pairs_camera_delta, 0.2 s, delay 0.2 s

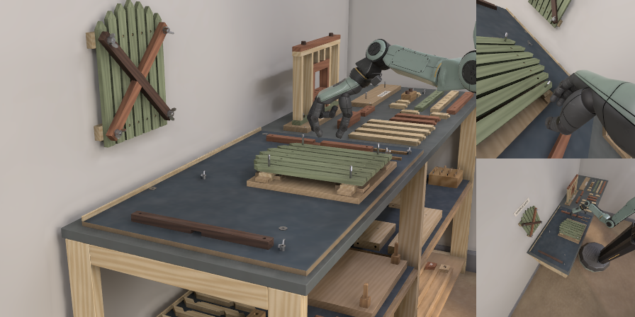R 264 -78 1910, -6 95 30, -98 -10 14, 37, tips 19 28 149, 31 83 150, 8 84 150, -13 48 80. Base. Camera 580, -2 -96 -29

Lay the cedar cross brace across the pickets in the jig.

position x=+1 y=-2 z=+17 rotation rx=+0.8 ry=+24.8 rz=+6.4 grip=-1 thumb thumb_x=+0 thumb_y=+0 thumb_z=+0 index index_x=+0 index_y=+0 index_z=+0 middle middle_x=+0 middle_y=-1 middle_z=-1 ring ring_x=+0 ring_y=+0 ring_z=-1
